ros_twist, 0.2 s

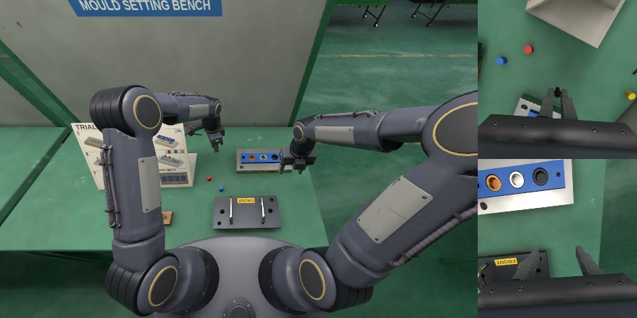R 403 -200 151, 0 0 -100, 0 -100 0, 64. L 546 103 115, -1 0 -100, 93 37 -1, 11. Base. Head 0 54. Camera 46 -1 731, 58 0 -81, 0 -100 0

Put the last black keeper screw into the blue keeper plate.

right_twist: {linear: {x: 0.000, y: 0.000, z: 0.000}, angular: {x: 0.00, y: 0.00, z: 0.00}}
right_gripper: {position: 0.064}
left_twist: {linear: {x: 0.096, y: -0.052, z: -0.014}, angular: {x: 0.00, y: 0.00, z: 0.93}}
left_gripper: {position: 0.000}
cmd_vel: {linear: {x: 0.000, y: 0.000}, angular: {z: 0.00}}
head: {pan: 0.00, tilt: 0.00}
